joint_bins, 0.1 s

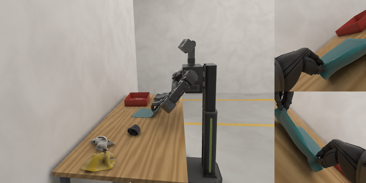R joints 52 66 -115 139 -35 -73 105, 362 -183 57, 42 5 -91, 90 13 42, 0, tips 14 32 105, 19 44 106, 3 43 106, -11 39 102, -24 40 92. L joints 45 43 -95 133 -20 -75 94, 397 41 80, 38 -22 -90, -90 17 -41, 0, tips 13 -33 106, 19 -45 106, 4 -43 107, -10 -39 102, -23 -40 92. Torso joints 748. Base. Camera 162 1840 676, 20 -95 -22, -98 -20 -6

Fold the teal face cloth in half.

129 125 129 129 132 124 125 0 128 128 128 128 128 128 128 128 128 128 128 128 128 128 128 130 130 129 128 133 131 126 0 128 128 128 128 128 128 128 128 128 128 128 128 128 128 128 128 128 128 128
